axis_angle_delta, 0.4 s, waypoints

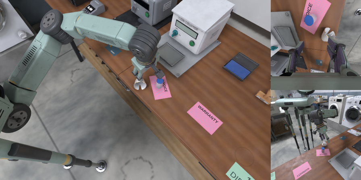R 456 -490 983, 31 -4 -95, -65 72 -24, 73. Camera 69 -492 1524, 47 7 -88, 8 -100 -3

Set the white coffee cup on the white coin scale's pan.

position: -3.3 1.2 -1.0; rotation: 0.49 -0.22 -0.84 20.7; gripper: 7.9
